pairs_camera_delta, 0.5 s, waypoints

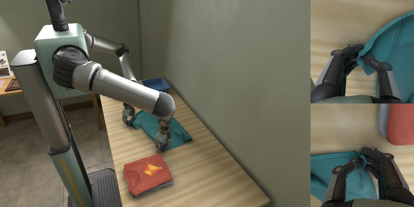R 50 283 1137, -1 82 57, -91 23 -35, 0, tips 0 -6 142, 23 7 145, 0 12 146, -23 6 145. L -189 144 1335, 0 82 57, 91 -24 35, 1, tips 0 6 142, 23 -6 144, 0 -13 146, -23 -7 145. Base. Camera 897, 0 -82 -57

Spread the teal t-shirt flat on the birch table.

R: position x=+2 y=-7 z=-5 rotation rx=-0.4 ry=+0.2 rz=-0.2 grip=-1 thumb thumb_x=+0 thumb_y=+6 thumb_z=-3 index index_x=+0 index_y=-1 index_z=+0 middle middle_x=+0 middle_y=-6 middle_z=-2 ring ring_x=+0 ring_y=-2 ring_z=+0 | L: position x=+14 y=-35 z=-16 rotation rx=-0.3 ry=+0.2 rz=-0.3 grip=-1 thumb thumb_x=+0 thumb_y=-7 thumb_z=-3 index index_x=+0 index_y=+1 index_z=+0 middle middle_x=+0 middle_y=+8 middle_z=-2 ring ring_x=+0 ring_y=+1 ring_z=+0 | base forward=+0 left=+0 turn_left=+0.0
